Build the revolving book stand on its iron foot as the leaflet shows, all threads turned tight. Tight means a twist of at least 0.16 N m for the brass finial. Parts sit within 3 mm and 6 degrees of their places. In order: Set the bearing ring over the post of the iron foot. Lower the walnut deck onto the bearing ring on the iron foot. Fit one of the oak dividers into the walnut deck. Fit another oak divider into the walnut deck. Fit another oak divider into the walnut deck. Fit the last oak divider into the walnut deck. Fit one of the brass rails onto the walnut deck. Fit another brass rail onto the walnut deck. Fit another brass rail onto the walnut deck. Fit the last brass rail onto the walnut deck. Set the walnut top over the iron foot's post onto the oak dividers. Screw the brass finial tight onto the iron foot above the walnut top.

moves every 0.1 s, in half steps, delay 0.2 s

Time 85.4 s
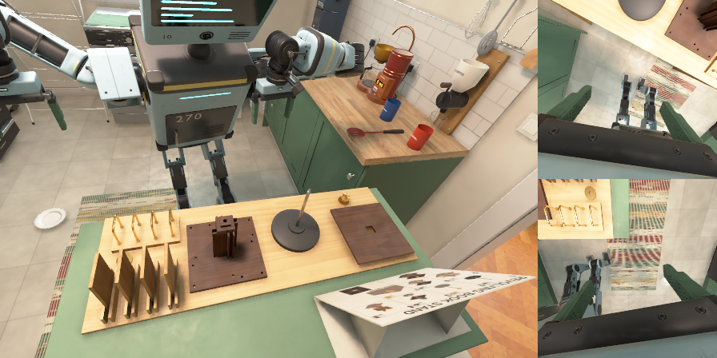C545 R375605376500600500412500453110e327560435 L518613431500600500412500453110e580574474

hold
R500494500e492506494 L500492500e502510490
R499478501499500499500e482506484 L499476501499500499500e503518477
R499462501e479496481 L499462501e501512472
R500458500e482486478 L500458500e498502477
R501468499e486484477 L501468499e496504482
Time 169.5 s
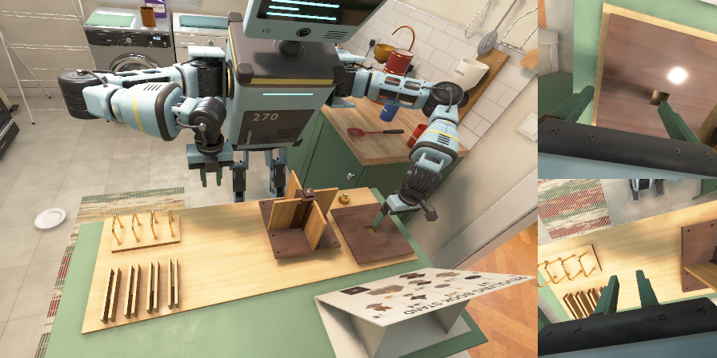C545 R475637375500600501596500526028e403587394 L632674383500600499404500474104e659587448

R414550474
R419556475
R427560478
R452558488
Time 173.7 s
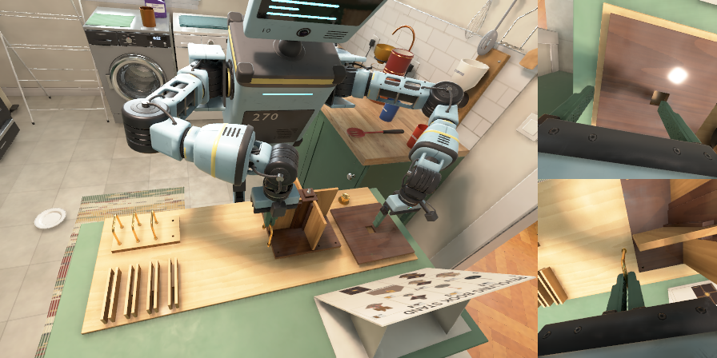C545 R523647353499600501596500526005e446588371 L632674383500600499404500474104e659587448

R506524500
hold
hold
hold
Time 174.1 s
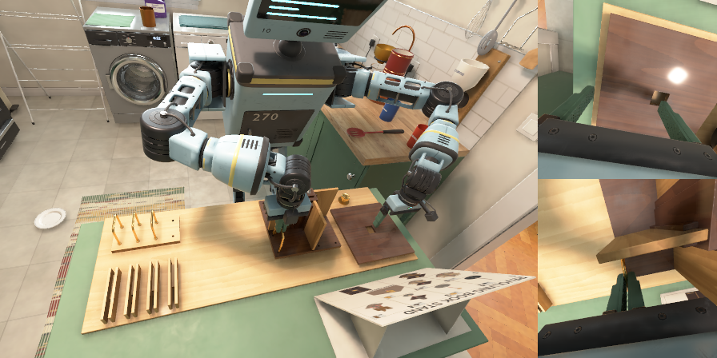C545 R529654354500600501596500526005e455592369 L632674383500600499404500474104e659587448

hold
R499502501499500501500
R500508500
R500512500
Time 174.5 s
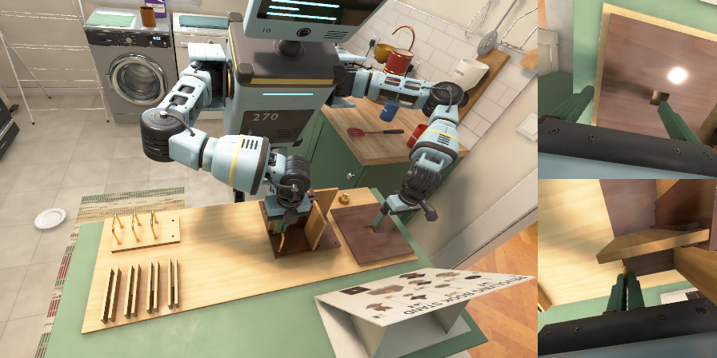C545 R529654354500600501596500526005e455592369 L632674383500600499404500474104e659587448

R500514500
hold
R500504500
hold
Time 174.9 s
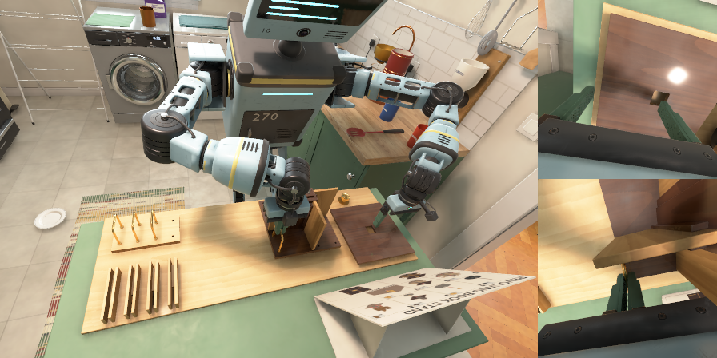C545 R529656354499600500596501526005e455593369 L632674383500600499404500474104e659587448

hold
R500506500
R500510500500500500517
R500508500
hold
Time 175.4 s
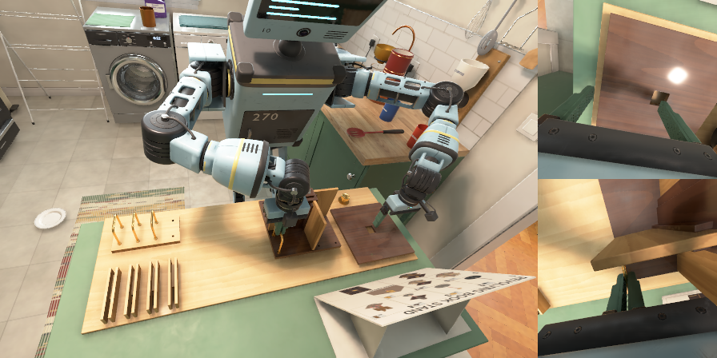C545 R529657354499600500596501526005e455594369 L632674383500600499404500474104e659587448

hold
R500496500
R497474500
R490452501
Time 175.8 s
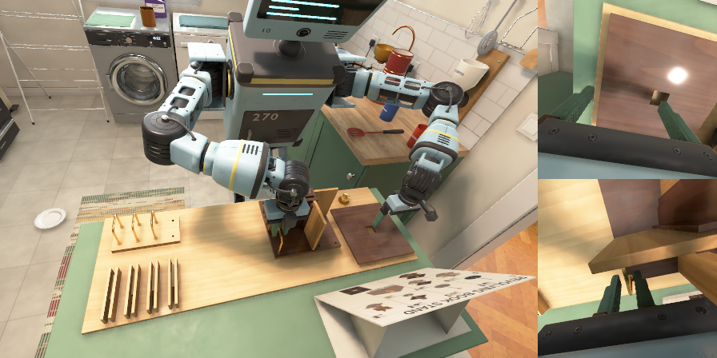C545 R529658354499600500596501526022e455594369 L632674383500600499404500474104e659587448

R455450505e455468507
R419458508500500500506
R396472510
R392482512
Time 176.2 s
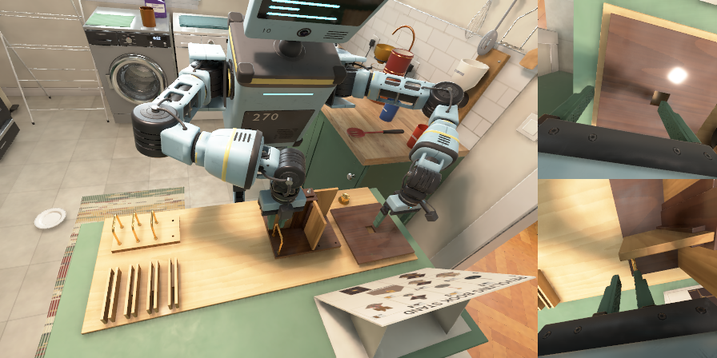C545 R523649354499600500596501526022e451590370 L632674383500600499404500474104e659587448

R392492512
R394496510e404498544
R392498512e408498552
R392500512e409504559
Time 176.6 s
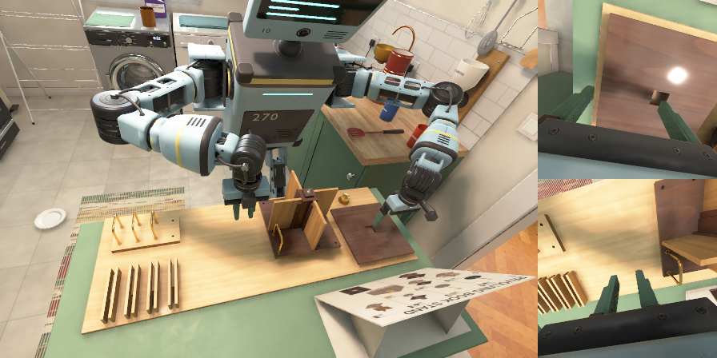C545 R499645357500600500596501526028e428589376 L632674383500600499404500474104e659587448

R392504512
R392508512
R394508510
R394512510
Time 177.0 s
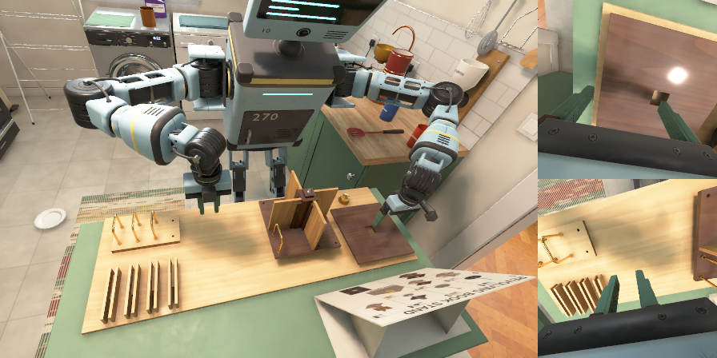C545 R476646360500600500596500526028e408590389 L632674383500600499404500474104e659587448

R394516510
R392520512
R396528510
R406538509
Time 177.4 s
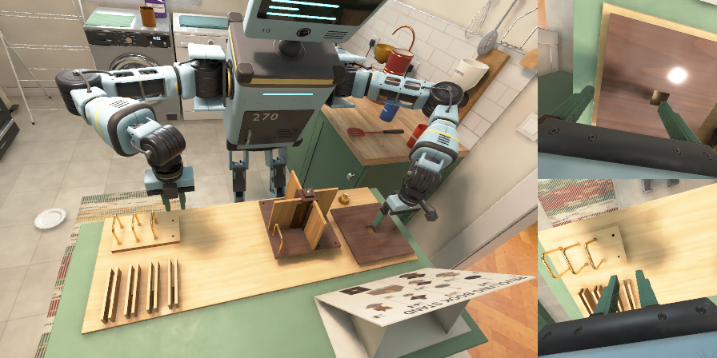C545 R452649362500600500596500526028e393594406 L632674383500600499404500474104e659587448

R439546506
R470546504
R493528501
R500508500500500500500
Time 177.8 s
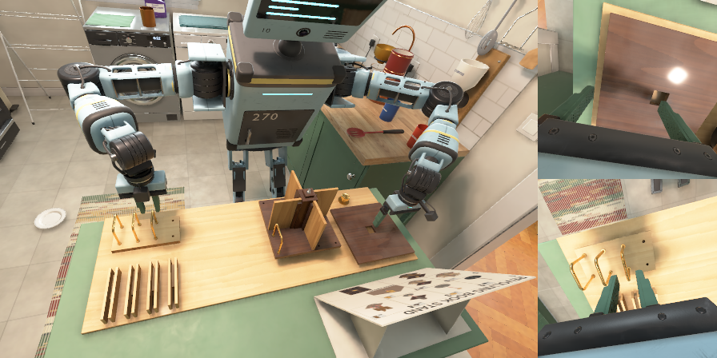C545 R436657364500600500596500526028e385596421 L632674383500600499404500474104e659587448

hold
R500500500
R500504500500500500492
R500518500
R500534500
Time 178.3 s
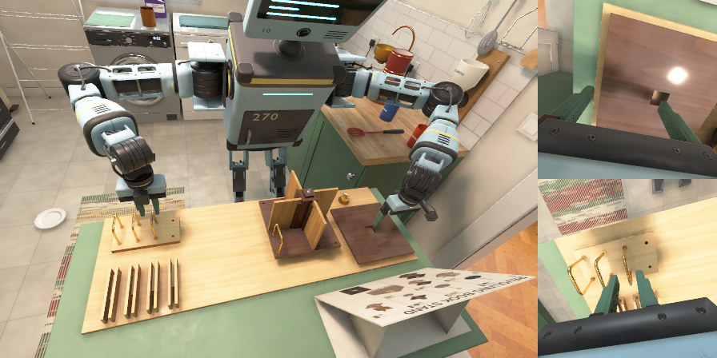C545 R435660364500600500596500526028e385597421 L632674383500600499404500474104e659587448

R501534499
R501524499
R500510500
hold
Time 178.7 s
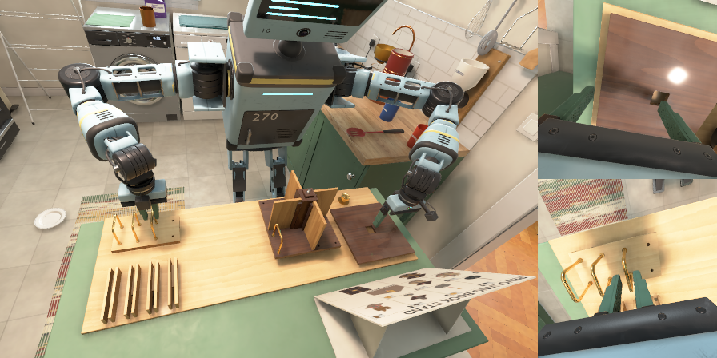C545 R435665364500600501596500526020e385597420 L632674383500600499404500474104e659587448

hold
R500500500500500500480
hold
hold
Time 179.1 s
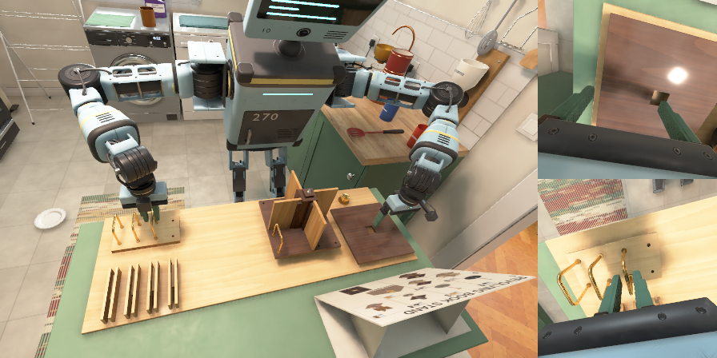C545 R435667364500600500596500526020e385597420 L632674383500600499404500474104e659587448

hold
R500498500
R500480500500502500500
R503460500500506500500
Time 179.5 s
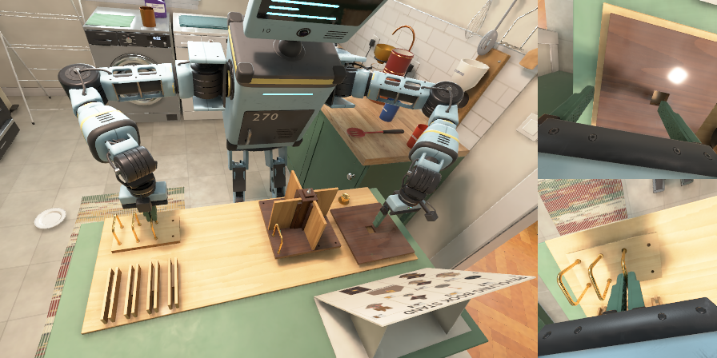C545 R435667364500600500596500526005e385597420 L632674383500600499404500474104e659587448

R511458503500518500500
R522464509500532500500
R539468512500538500500
R553472518500538500500
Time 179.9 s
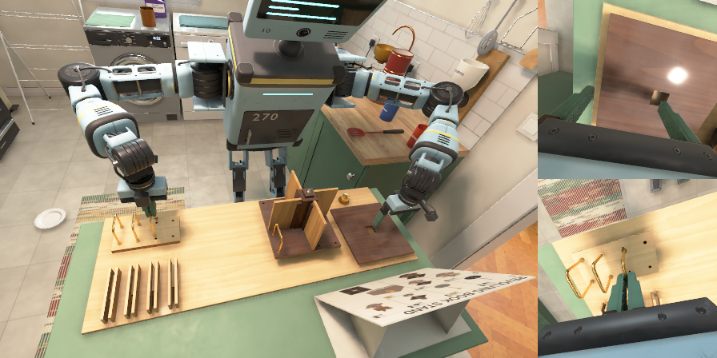C545 R436660364500600500598500520005e385597421 L632674383500600499404500474104e659587448

R569472523500538500500
R580474526500538497500e522486454
R591474532500538497500
R598476533500538500500
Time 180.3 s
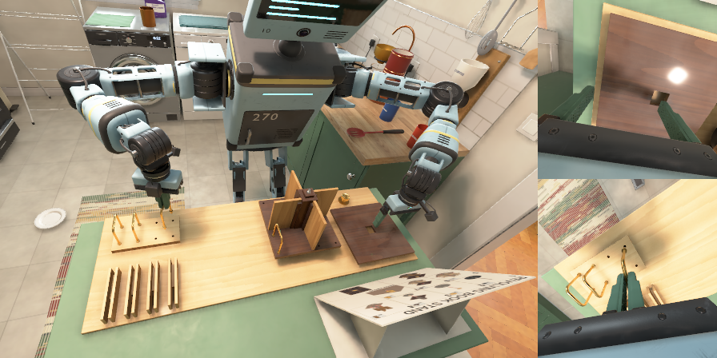C545 R447654368500600500600500491005e387596416 L632674383500600499404500474104e659587448

R600482535503536500500
R601484536501536499500
R602484535499534499500e568476424
R604486536501534499500
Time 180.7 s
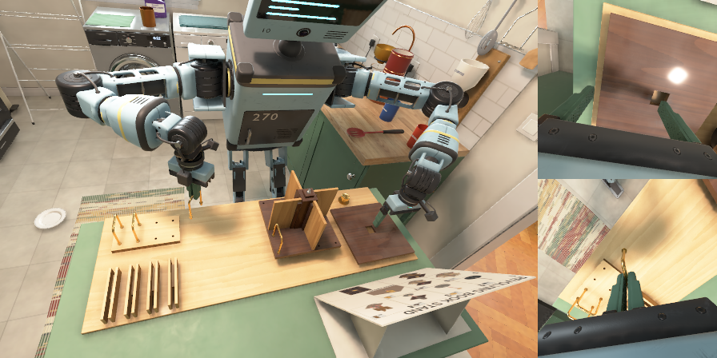C545 R468649375499600500593500464005e396593401 L632674383500600499404500474104e659587448

R604490536501536499500
R601494536501536499500
R600496535500536500500e606480440
R598498533500538500500
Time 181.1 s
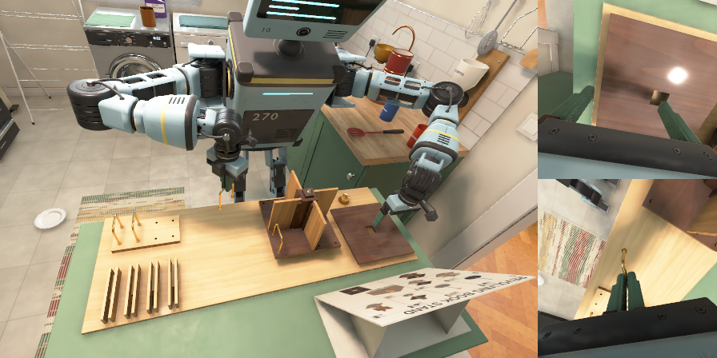C545 R491646383499600500581500441005e414589384 L632674383500600499404500474104e658587448

R593502531501538499500
R583506529501538499500
R569510526500538500500
R556514521500538500500e567500486
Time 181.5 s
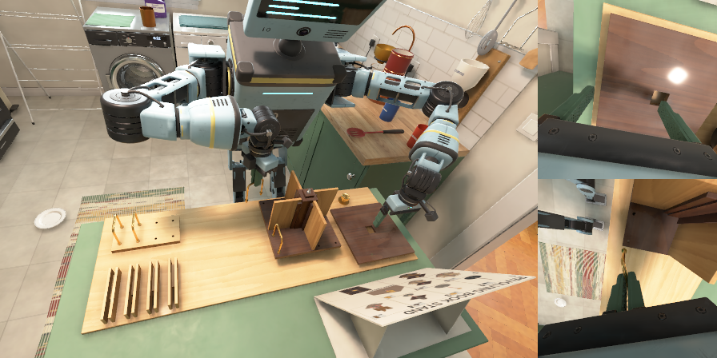C545 R509645389499600499564500423005e438586373 L632674383500600499404500474104e658586448

R541520514501538499500e548504493
R525524509500536500500e531508495
R513526505500524500500e516512496
R503526503
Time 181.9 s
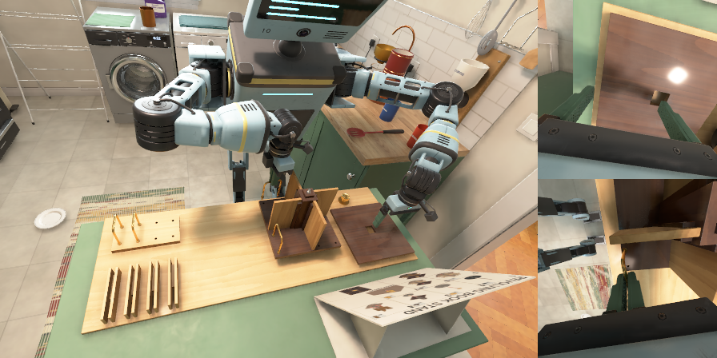C545 R525649394499600500536501407005e453586370 L632674383500600500404500474104e659587448

R500516500
hold
hold
hold
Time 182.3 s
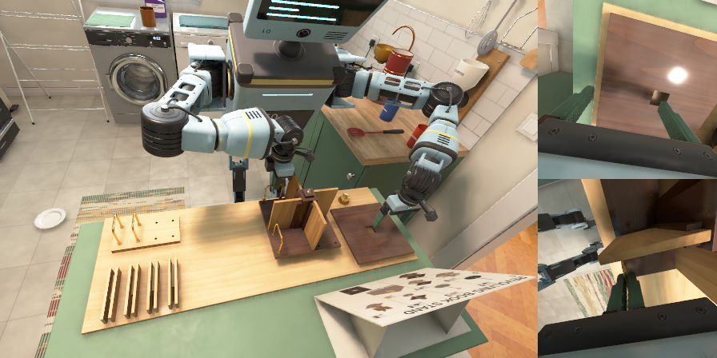C545 R526654395499600500526501403005e456589369 L632674383500600499404500474104e659587448

R500504500
R500508500
R500512500
R500512500
R500508500
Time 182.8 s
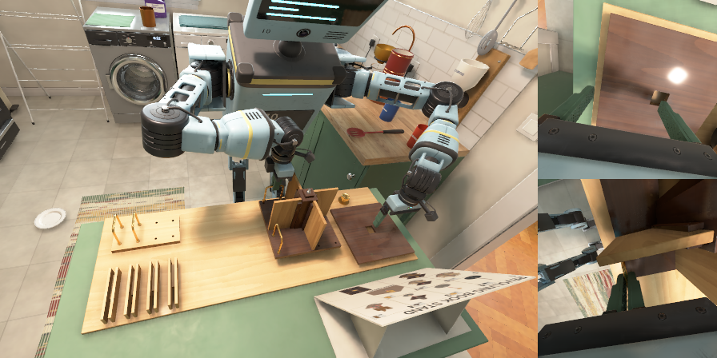C545 R526655395499600500526501403005e456589369 L632674383500600499404500474104e659587448

hold
hold
R500506500
R500510500500500500517
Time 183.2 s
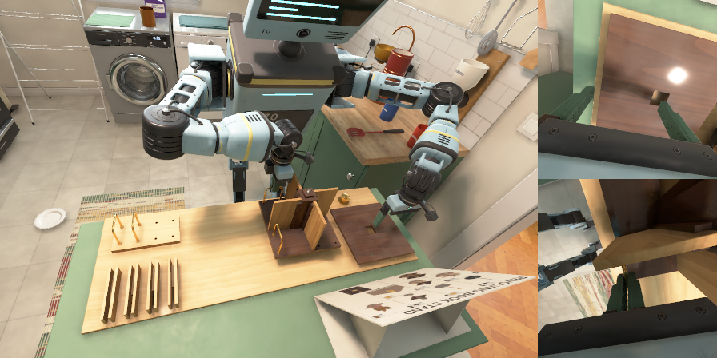C545 R526656395499600500526501403005e456590369 L632674383500600499404500474104e659587448

R500508500
hold
hold
R500496500
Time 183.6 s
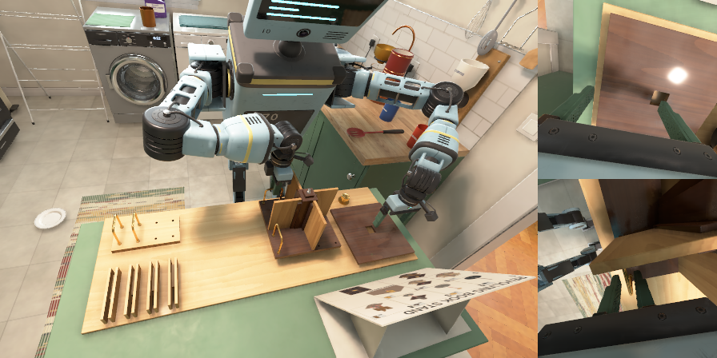C545 R526658395499600500526501403022e456591369 L632674383500600499404500474104e659587448

R500478500500504500500
R496460498499510499500
R485460495500522500500
R471468489500532500500
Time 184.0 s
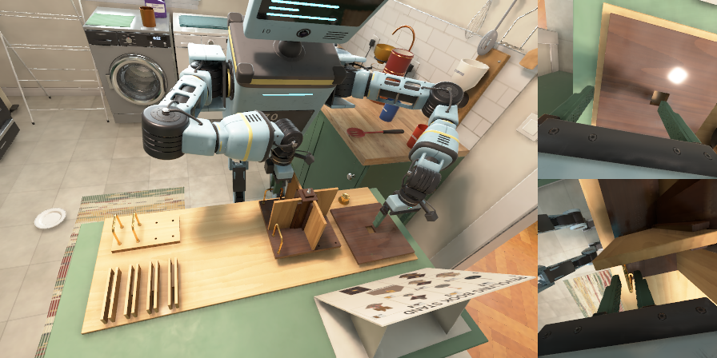C545 R526655395499600500524500403022e456590369 L632674383500600499404500474104e659587448

R452476482500536500500e442480511
R434480477500538500506
R419484473501538501500
R407488469501538501500
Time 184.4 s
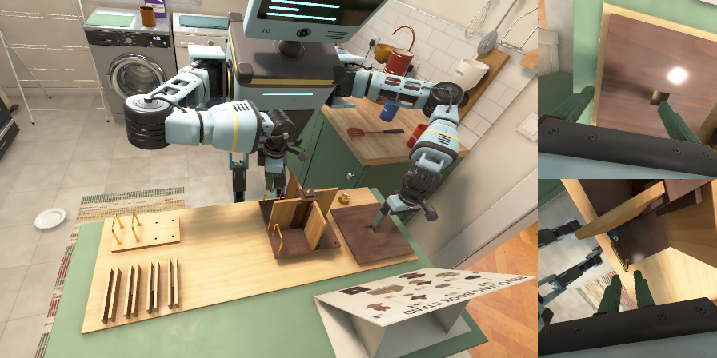C545 R518648392499600500500500400022e447586371 L632674383500600499404500474104e659587448

R399492466500536500500
R395494465500534500500e384502561
R395496465500534500500
R396498464500532500500
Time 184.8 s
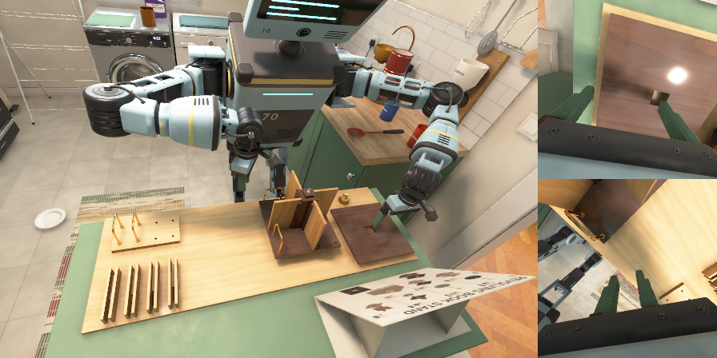C545 R497646385500600501473500404028e424586378 L632674383500600499404500474104e659587448

R395504465500532503500
R396504464500530503500
R396506464499530501500
R396506464499532501500
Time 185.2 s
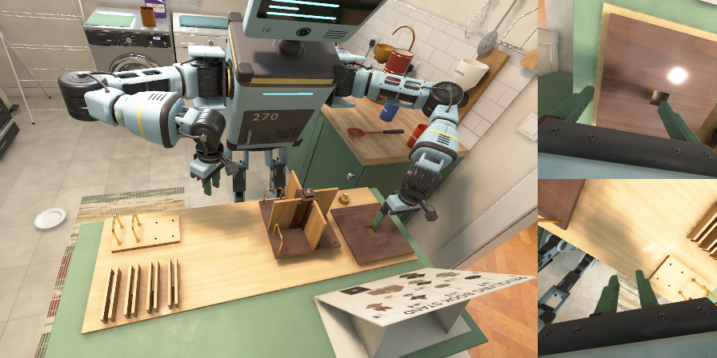C545 R474646378500600501450501414028e402589395 L632674383500600499404500474104e659587448

R395508465500532500500
R395512465500532500500
R398516465500536503500
R402518467500538503500
